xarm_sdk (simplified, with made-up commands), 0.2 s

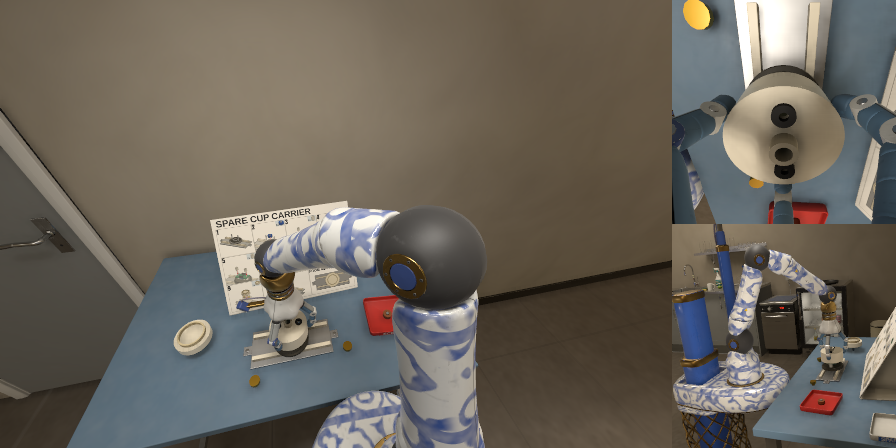R 377 213 87, 0 0 -100, 89 -45 0, 90, tips 0 -53 147, 46 25 146, -46 26 147. Base. Camera 26 139 678, 79 -11 -60, -14 -99 0
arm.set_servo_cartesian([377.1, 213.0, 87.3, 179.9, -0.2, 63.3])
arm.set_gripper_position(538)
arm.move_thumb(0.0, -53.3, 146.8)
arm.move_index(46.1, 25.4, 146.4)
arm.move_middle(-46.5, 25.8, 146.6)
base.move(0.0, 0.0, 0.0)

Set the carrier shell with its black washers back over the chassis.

arm.set_servo_cartesian([377.2, 213.1, 83.1, 180.0, -0.2, 63.3])
arm.set_gripper_position(449)
arm.move_thumb(0.0, -46.6, 146.7)
arm.move_index(32.8, 18.6, 145.4)
arm.move_middle(-32.6, 19.8, 145.6)
base.move(0.1, -0.2, 0.0)
